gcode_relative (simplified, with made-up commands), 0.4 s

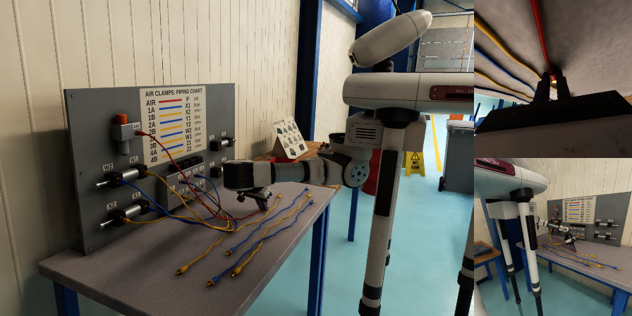R 611 -186 877, -10 -48 -87, 98 -19 -1, 14. Base. Camera 63 1070 1443, 46 -85 -24, -88 -48 1

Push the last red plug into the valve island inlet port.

G91 G1 X-12.5 Y6.6 Z43.4 A0.1 B0.1 C8.0 S0.5
